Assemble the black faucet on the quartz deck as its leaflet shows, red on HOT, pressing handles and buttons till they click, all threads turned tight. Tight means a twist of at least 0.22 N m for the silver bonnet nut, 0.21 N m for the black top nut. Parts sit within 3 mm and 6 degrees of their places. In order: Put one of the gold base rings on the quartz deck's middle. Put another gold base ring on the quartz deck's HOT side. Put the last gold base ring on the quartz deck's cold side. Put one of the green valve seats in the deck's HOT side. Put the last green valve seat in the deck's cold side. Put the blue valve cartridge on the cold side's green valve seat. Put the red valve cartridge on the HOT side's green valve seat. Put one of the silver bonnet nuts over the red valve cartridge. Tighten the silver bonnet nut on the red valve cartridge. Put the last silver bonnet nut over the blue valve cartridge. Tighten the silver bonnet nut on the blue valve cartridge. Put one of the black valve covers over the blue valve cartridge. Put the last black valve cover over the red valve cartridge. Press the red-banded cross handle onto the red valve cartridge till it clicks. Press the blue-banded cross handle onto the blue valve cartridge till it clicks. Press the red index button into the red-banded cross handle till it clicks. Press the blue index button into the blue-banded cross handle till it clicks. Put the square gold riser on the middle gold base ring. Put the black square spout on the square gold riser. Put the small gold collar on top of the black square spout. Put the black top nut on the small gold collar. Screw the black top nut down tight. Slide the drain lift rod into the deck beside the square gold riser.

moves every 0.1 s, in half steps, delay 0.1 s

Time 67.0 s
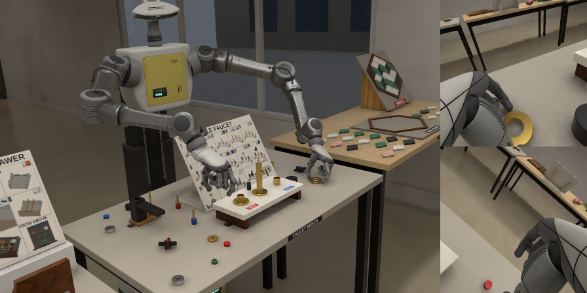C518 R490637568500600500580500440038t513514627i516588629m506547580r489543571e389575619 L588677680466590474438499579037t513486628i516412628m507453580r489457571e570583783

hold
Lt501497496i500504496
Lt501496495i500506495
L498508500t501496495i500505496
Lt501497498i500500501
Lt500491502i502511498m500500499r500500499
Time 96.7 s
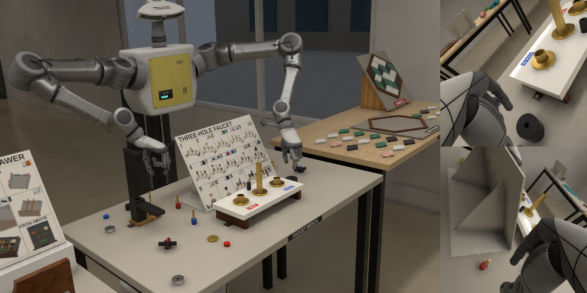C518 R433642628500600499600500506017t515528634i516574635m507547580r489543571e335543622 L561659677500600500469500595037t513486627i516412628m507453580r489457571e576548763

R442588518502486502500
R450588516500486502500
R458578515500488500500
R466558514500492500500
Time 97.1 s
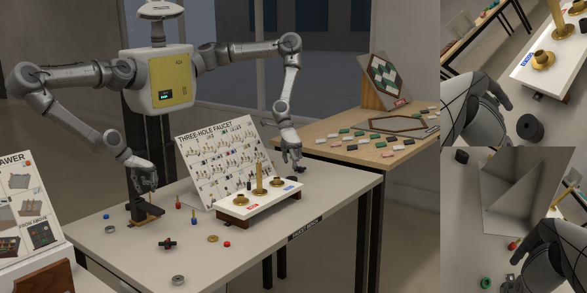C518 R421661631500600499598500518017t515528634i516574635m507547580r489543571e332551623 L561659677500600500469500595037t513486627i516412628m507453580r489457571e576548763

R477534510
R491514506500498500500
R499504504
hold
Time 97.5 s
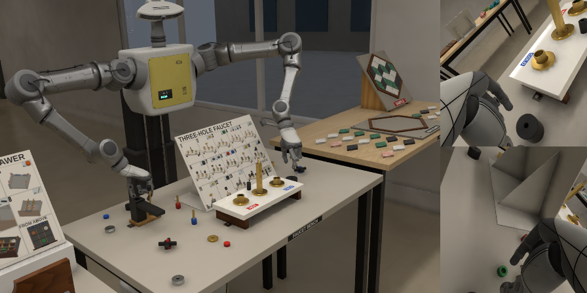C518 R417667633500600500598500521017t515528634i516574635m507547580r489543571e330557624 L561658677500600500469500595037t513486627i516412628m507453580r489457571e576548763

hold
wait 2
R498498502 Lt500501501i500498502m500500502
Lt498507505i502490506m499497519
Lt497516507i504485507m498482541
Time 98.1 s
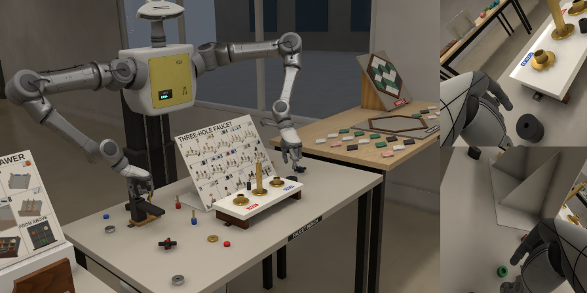C518 R417667633500600500598500521017t515528634i516574635m507547580r489543571e330557624 L561658677500600500469500595038t513487627i516412629m507453581r489457571e576548763

Lt496520505i505480504m500448550
Li506489501m501444535
Lt499507499i506492499m502458512
Lt500503499m501478501
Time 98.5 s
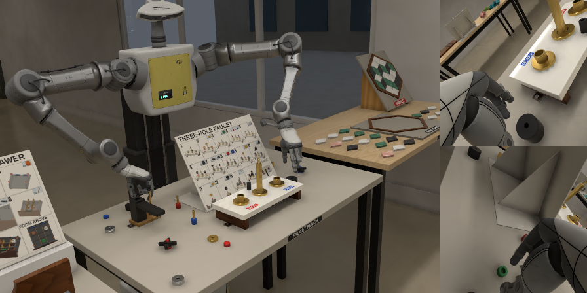C518 R417667633500600500598500521017t515528634i516574635m507547580r489543571e330557624 L561658677500600500469500595091t509507634i522390635m506409635r489457571e576548763

hold
hold
R509512505 Lt500497501i500501501m500501500
R519524507 Lt501493501i500505501m500505500
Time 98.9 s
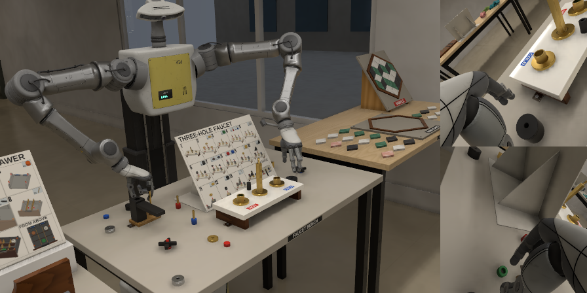C518 R417667633500600500598500521017t515528634i516574635m507547580r489543571e330557624 L561658677500600500469500595104t509509633i526387635m507388636r489457571e576548763

R519528507 Lt502490501i500508501m500509500
R513526504 Lt502489500i500509500m500510500
R507522503 Lt502491500i500510500m500511500
R501518504 Lt502491500i500510500m500511500
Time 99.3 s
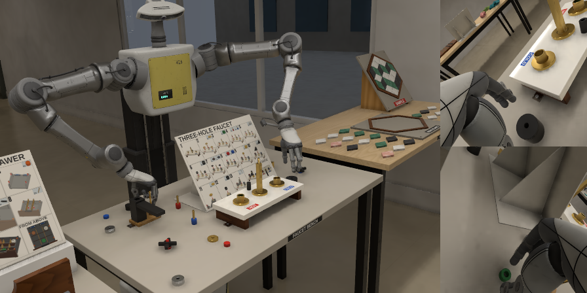C518 R421673633500600500598500521017t515528634i516574635m507547580r489543571e332564622 L561659677500600500469500595087t510499634i525396636m507396636r489457571e576548763

R499512504 Lt501495500i500510500m500511500
Lt501496500i500503500m500505500
Lt501497500i500503500m500504500
Li500501500
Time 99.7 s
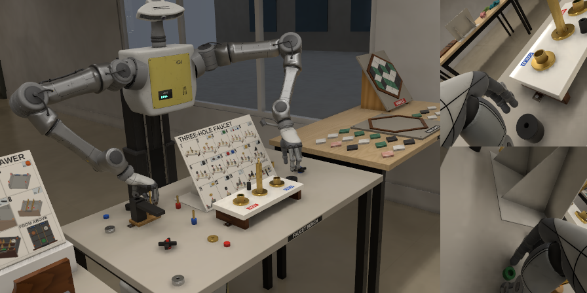C518 R421676634500600500598500521017t515528634i516574635m507547580r489543571e333567622 L561658677500600500469500595067t512491634i525408636m507409636r489457571e576548763

Lt501485499i500508499m500509498r500499498
Lt500499500i500500499m500501500r500500501
Rt500500499 Lt500497500i500502500m500501500r500500501
L500498502t499506500i500498500m500496501
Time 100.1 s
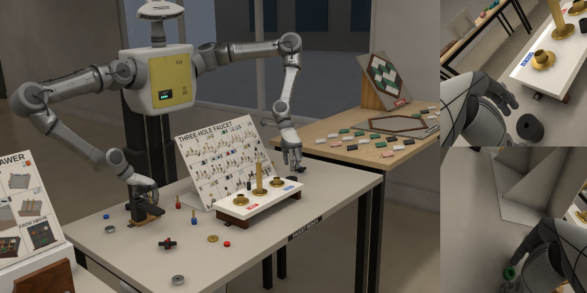C518 R421676634500600500598500521017t515528634i516574635m507547580r489543571e333567622 L561658677500600500469500595055t513483634i525411635m507413635r489457571e576548763

hold
Lm500498500
Rt500500501
hold
Rt500502501i500497500
Rt501505500i500495500
Rt501506500i500495500
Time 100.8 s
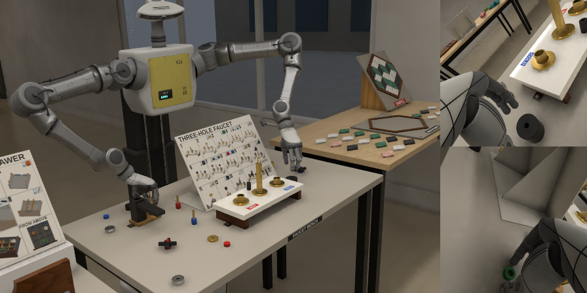C518 R421676634500600500598500521016t515528635i516572636m507547580r489543571e333567622 L561658677500600500469500595061t512488634i525410635m507410635r489457571e576548763

Rt501507500i500495500
Rt501506500i500495500
Rt501506500i501494500
R500500502t501506500i501494500
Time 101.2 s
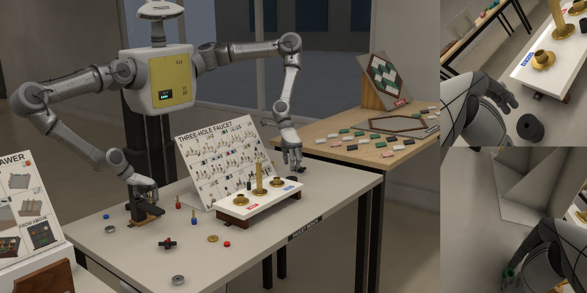C518 R421676634500600500598500521007t516534635i517566636m507547580r489543571e333567622 L561658677500600500469500595061t512488634i525410635m507410635r489457571e576548763

Rt501504499i501497499
Rt501508497i501493497m500500498r500500498
Rt501509497i501493497m500500496r500500497
Rt501511497i501491498r500500497
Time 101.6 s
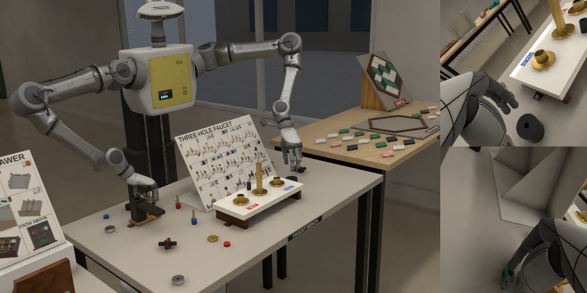C518 R421676634500600500598500520005t516535635i517565635m507547579r489543570e333567622 L561658677500600500469500595061t512488634i525410635m507410635r489457571e576548763

Rt501510498m500500497r500500497
Rt501510498m500500497r500500497
hold
R498490502t501510497m500500497r500501497
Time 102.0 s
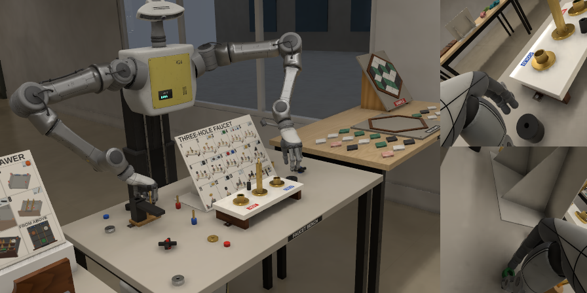C518 R421676634500600500598500521005t516535635i517565636m507548574r489543566e333567622 L561658677500600500469500595061t512488634i525410635m507410635r489457571e576548763

R498476502
R506462499500502500500t501510497m500500497r500501498
R518454497500506500500
R534444495500512500500t501509498m500500498r500501498 L500500502
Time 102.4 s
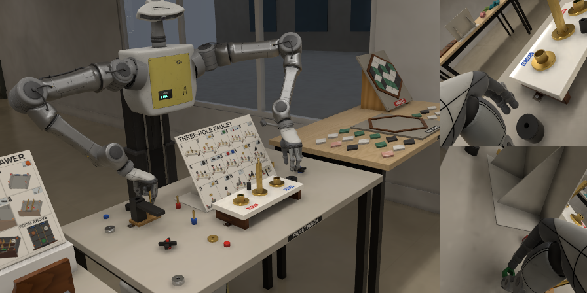C518 R422670633500600500598500519004t516536635i517565636m507548571r489545563e333563622 L561658677500600500469500595061t512488634i525410635m507410635r489457571e576548763

R549428490500516500500
R561418488500520500500
R564412485500522500500
R564412485500522500500
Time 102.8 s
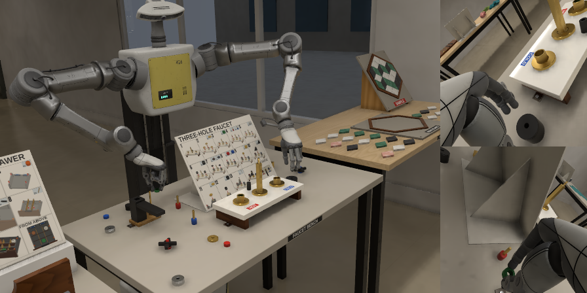C518 R433655630500600500600500506005t516536635i517565636m507548570r489545562e336556620 L561659677500600500469500595061t512488634i525410635m507410635r489457571e576548763

R564412485498522500500
R559420488498520500500e535476480
R550436494500516500500e541462477
R544446495500512500500e551448477
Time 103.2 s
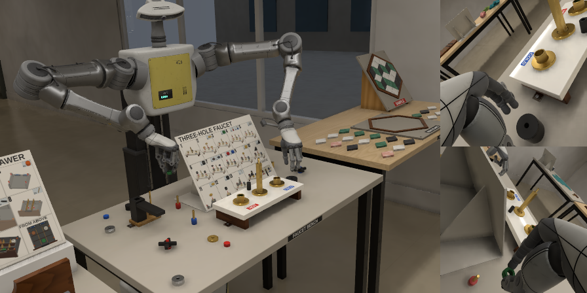C518 R446637627500600500600500490005t516536635i517565636m507548570r489545562e341550617 L561659677500600500469500595061t512488634i525410635m507410635r489457571e576548763

R548446496498510498500e559442478
R566442505498510498500e575450474
R584442517e586464468
R592454530500498500500e600478467
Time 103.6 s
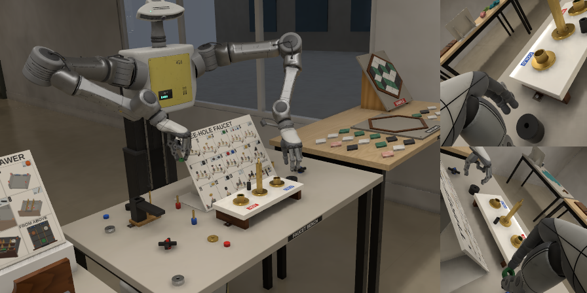C518 R459625627500600500598500482005t516536635i517565636m507548570r489545562e354539612 L561659677500600500469500595061t512488634i525410635m507410635r489457571e576548763

R596466539500492500500
R595476547498488500500
R596482553498484500500
R596486553500484498500
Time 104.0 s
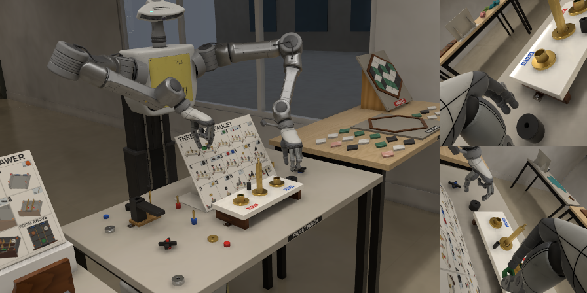C518 R480619635499600500599501489005t516536635i517565636m507548570r489545562e376535605 L561659677500600500469500595061t512488634i525410635m507410635r489457571e576548763

R596488551500486498500e617496497
R595494547500486498500e616494505
R598504541500490498500e613506510
R598522527e605526511
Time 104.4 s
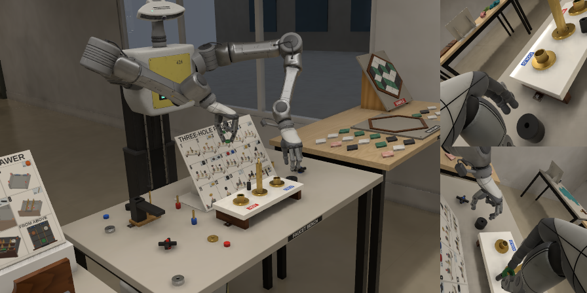C518 R502617645499600500600501500005t516536635i517565636m507548570r489545562e402533604 L561659677500600500469500595061t512488634i525410635m507410635r489457571e576548763

R595540511500504498500e597544512
R586558494500510498500e583562511
R578568483499514496500e573574512
R573572476499518496500
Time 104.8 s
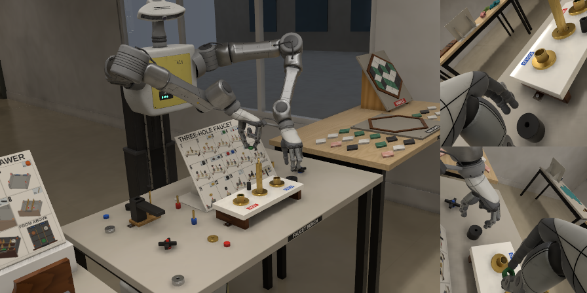C518 R523628647498600500600502496005t516536635i517565636m507548570r489545562e424540607 L562659677500600500469500595061t512488634i525410635m507410635r489457571e576548763

R569574475499518496500
R565572475499518496500
R557564478500516498500
R538550484500512498500
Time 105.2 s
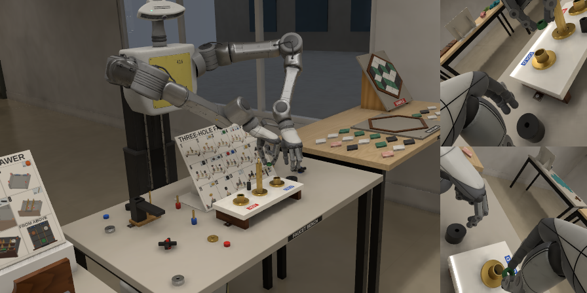C518 R539643642499600500599501483005t516536635i517565636m507548570r489545562e437555611 L562659677500600500469500595061t512488634i525410635m507410635r489457571e576548763

R520538489497508496500e518538513
R505532493
R497526496
R495514497
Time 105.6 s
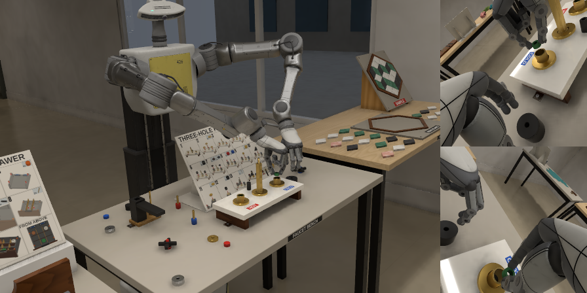C518 R543652640499600500598500479005t516536635i517565636m507548570r489545562e443564614 L562659677500600500469500595061t512488634i525410635m507410635r489457571e576548763

hold
hold
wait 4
R496498499
hold
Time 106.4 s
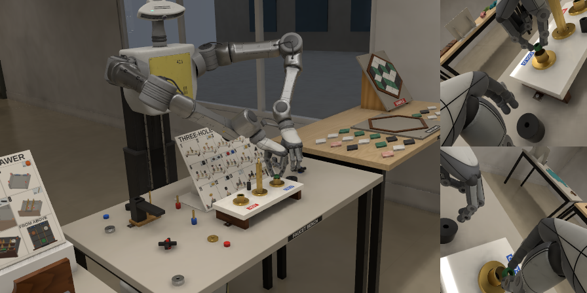C518 R543653640500600500598500479005t516536635i517565636m507548570r489545562e442566614 L562659677500600500469500595061t512488634i525410635m507410635r489457571e576548763

R496498501
hold
R496500503
R500500510
R501500516
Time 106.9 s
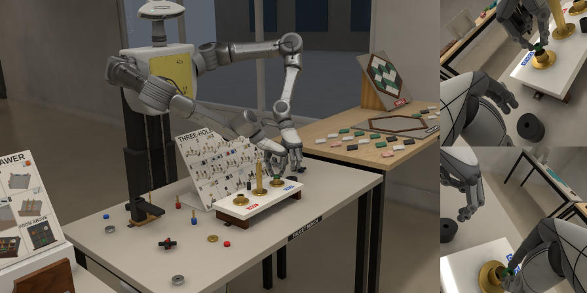C518 R543653640500600500598500479005t516536635i517565636m507548570r489545562e442566614 L562659677500600500469500595061t512488634i525410635m507410635r489457571e576548763

R500500512
R499502504
R496504501
R496504501
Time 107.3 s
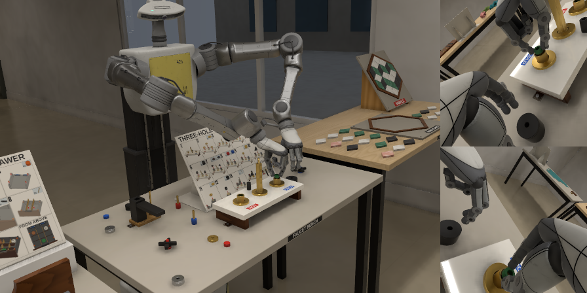C518 R544653642500600500598500479005t516536635i517565636m507548570r489545562e443567615 L562659677500600500469500595061t512488634i525410635m507410635r489457571e576548763

R496504501
R498504500
hold
R496502501
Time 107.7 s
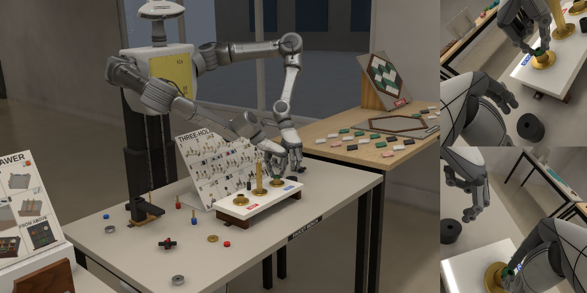C518 R544654642500600499598500479004t516536635i517565636m507548570r489545562e443568615 L562659677500600500469500595061t512488634i525410635m507410635r489457571e576548763

hold
hold
R496494501
R496486499
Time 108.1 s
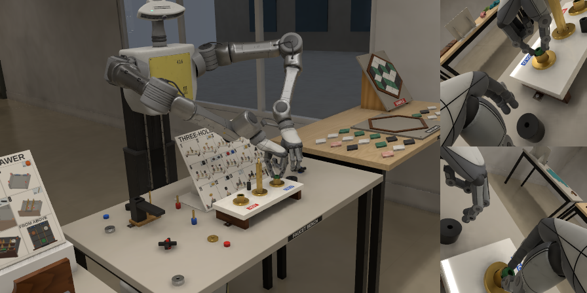C518 R544654642500600499598500479004t516536635i517565636m507548570r489545562e443568615 L562659677500600500469500595061t512488634i525410635m507410635r489457571e576548763

R494486491
R493490485
R494494489
hold
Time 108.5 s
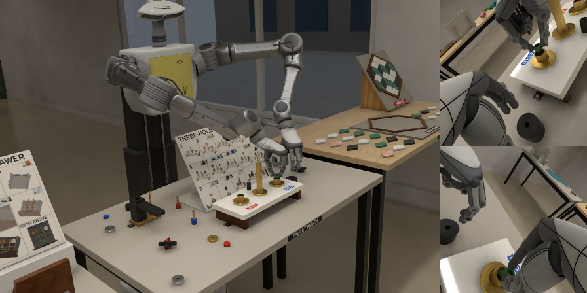C518 R543652640500600500598500479005t516536635i517565636m507548570r489545562e442566614 L562659677500600500469500595061t512488634i525410635m507410635r489457571e576548763

hold
hold
R501500508
R503504516
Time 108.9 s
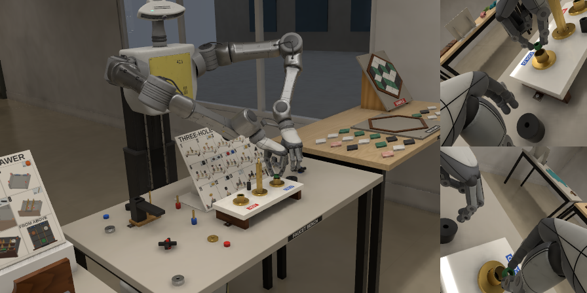C518 R543652640500600500598500479005t516536635i517565636m507548570r489545562e442566614 L562659677500600500469500595061t512488634i525410635m507410635r489457571e576548763

R500504512
hold
R496502501
R496504501
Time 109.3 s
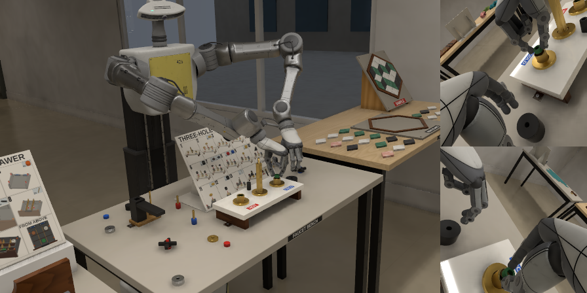C518 R544653642500600499598500479005t516536635i517565636m507548570r489545562e443567615 L562659677500600500469500595061t512488634i525410635m507410635r489457571e576548763

R498506500
R498504500
R496502501
hold
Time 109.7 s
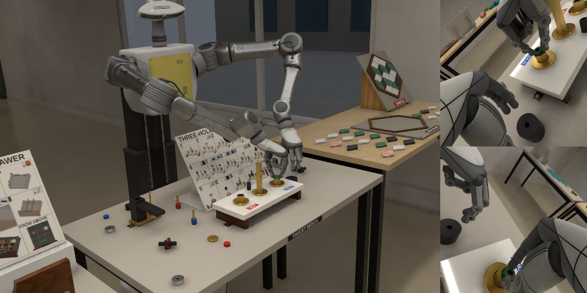C518 R544654642500600500598500479005t516536635i517565636m507548570r489545562e443568615 L562659677500600500469500595061t512488634i525410635m507410635r489457571e576548763

hold
R498492498
R498484498
R495484493e504482499
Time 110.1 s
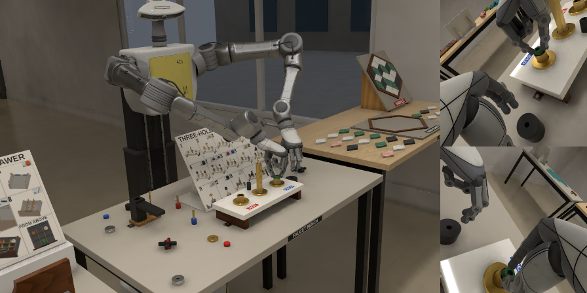C518 R544654642500600499598500479005t516536635i517565636m507548570r489545562e443568615 L562659677500600500469500595061t512488634i525410635m507410635r489457571e576548763

R493490485
R494494487
hold
hold
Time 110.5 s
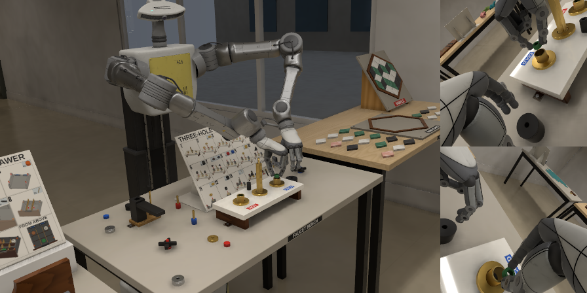C518 R543652639500600500598500479005t516536635i517565636m507548570r489545562e442565614 L562659677500600500469500595061t512488634i525410635m507410635r489457571e576548763

hold
R500502512i501490497
R501506520
R498506514
hold
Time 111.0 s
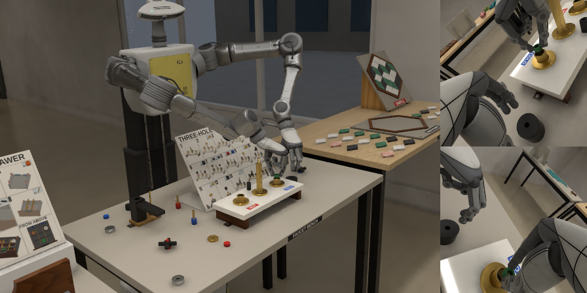C518 R544653641500600500598500479005t516536635i517565636m507548570r489545562e443566615 L562659677500600500469500595061t512488634i525410635m507410635r489457571e576548763

R498502500
R498504500
R496504501
R496504501
